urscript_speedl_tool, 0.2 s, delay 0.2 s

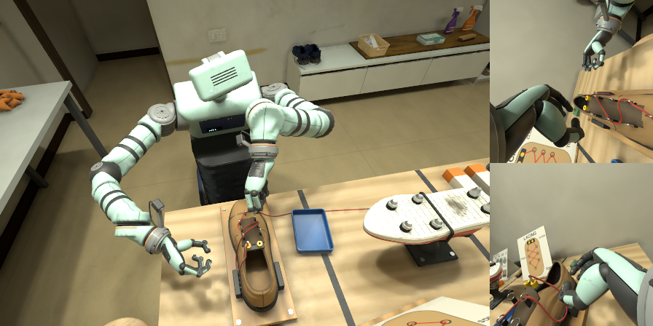R -108 568 233, 94 31 15, 18 -7 -98, 6, tips 15 26 91, 15 53 92, 5 37 62. L 11 507 322, 21 94 -27, 38 17 91, 7, tips 14 -25 90, 15 -54 92, 5 -37 62. Base. Camera 705, -4 74 67, 100 6 0

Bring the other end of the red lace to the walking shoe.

speedl(in_tool([0.000, 0.000, 0.000, 0.00, 0.00, 0.00]), a=5) # right
rq_move(234) # right
set_thumb([0.000, 0.000, 0.000]) # right
set_index([0.000, 0.000, 0.000]) # right
set_middle([0.000, 0.000, 0.000]) # right
speedl(in_tool([-0.080, 0.116, 0.008, -0.26, 0.61, -0.56]), a=5) # left
rq_move(232) # left
set_thumb([0.000, 0.000, 0.000]) # left
set_index([0.000, 0.000, 0.000]) # left
set_middle([0.000, 0.000, 0.000]) # left
set_base([0.000, 0.000, 0.00])
